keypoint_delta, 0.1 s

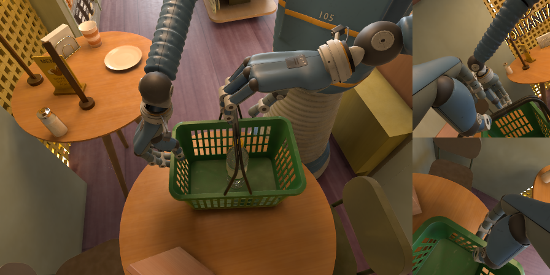R -166 765 436, 42 91 2, -90 42 -4, 24, tips 27 50 198, 37 99 200, 7 100 200, -22 99 194. L 63 520 445, -43 90 -2, 90 43 3, 45, tips 27 -39 197, 37 -110 199, 7 -110 199, -22 -110 194. Camera 994, -5 83 56, 100 7 0

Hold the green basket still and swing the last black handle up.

R494462501520492500479510498t500490500i500515499m500512499r500513500 L544467503502501501501502501t500499500i500500500m500500501
